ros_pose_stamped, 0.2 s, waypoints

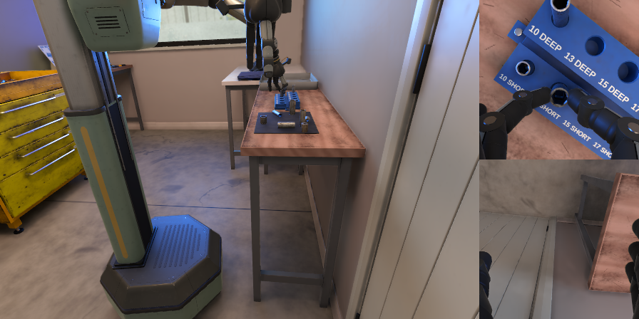R 436 -313 1063, 0 0 -100, 0 100 0, 126, tips 0 -75 145, 23 74 147, 0 74 147, -23 74 147. L 630 404 860, 31 16 -94, 38 -92 -4, 12, tips 0 16 144, 23 -87 142, 0 -13 146, -23 -79 144. Base. Camera 354 -914 1128, 3 90 -44, 100 -5 -5
right_pose: {position: {x: 0.4359, y: -0.3130, z: 1.0627}, orientation: {x: 0.000, y: -1.000, z: 0.000, w: 0.001}}
right_gripper: {position: 0.1261}
right_thumb: {thumb_x: 0.0000, thumb_y: -0.0753, thumb_z: 0.1451}
right_index: {index_x: 0.0230, index_y: 0.0736, index_z: 0.1467}
right_middle: {middle_x: 0.0000, middle_y: 0.0736, middle_z: 0.1467}
right_ring: {ring_x: -0.0230, ring_y: 0.0736, ring_z: 0.1467}
left_pose: {position: {x: 0.6298, y: 0.4040, z: 0.8596}, orientation: {x: -0.966, y: -0.188, z: -0.170, w: 0.052}}
left_gripper: {position: 0.0116}
left_thumb: {thumb_x: 0.0000, thumb_y: 0.0158, thumb_z: 0.1437}
left_index: {index_x: 0.0230, index_y: -0.0866, index_z: 0.1415}
left_middle: {middle_x: 0.0000, middle_y: -0.0135, middle_z: 0.1456}
left_ring: {ring_x: -0.0230, ring_y: -0.0789, ring_z: 0.1443}
base: {forward: 0.0000, left: 0.0000, turn_left: 0.000}

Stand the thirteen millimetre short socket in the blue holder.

right_pose: {position: {x: 0.4355, y: -0.3132, z: 1.0628}, orientation: {x: 0.000, y: -1.000, z: 0.000, w: 0.001}}
left_pose: {position: {x: 0.6299, y: 0.4040, z: 0.8536}, orientation: {x: -0.965, y: -0.189, z: -0.173, w: 0.049}}
left_gripper: {position: 0.0000}
left_thumb: {thumb_x: 0.0000, thumb_y: -0.0046, thumb_z: 0.1340}
left_index: {index_x: 0.0230, index_y: -0.0865, index_z: 0.1416}
left_middle: {middle_x: 0.0000, middle_y: 0.0177, middle_z: 0.1277}
left_ring: {ring_x: -0.0230, ring_y: -0.0785, ring_z: 0.1445}
base: {forward: 0.0002, left: 0.0001, turn_left: 0.000}
